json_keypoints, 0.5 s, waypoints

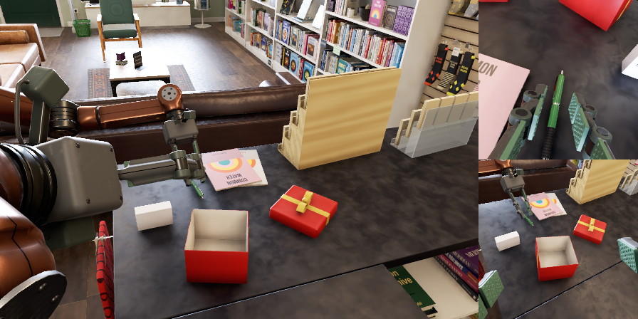R 492 -288 375, 48 69 -54, 87 -34 35, 138. L 638 197 35, 11 -75 -65, -99 -15 0, 33. Camera 491 -662 632, 27 81 -52, 95 -30 3
{"right": {"points": [433.7, -370.8, 439.3, 422.7, -261.2, 347.1, 560.7, -315.0, 402.1]}, "left": {"points": [625.0, 286.5, 113.4, 612.1, 192.7, 35.1, 664.3, 200.5, 34.9]}}

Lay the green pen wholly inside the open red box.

{"right": {"points": [433.2, -370.6, 439.6, 422.2, -260.9, 347.4, 560.2, -314.7, 402.4]}, "left": {"points": [626.5, 284.6, 97.6, 615.3, 191.1, 19.1, 664.4, 198.5, 19.0]}}
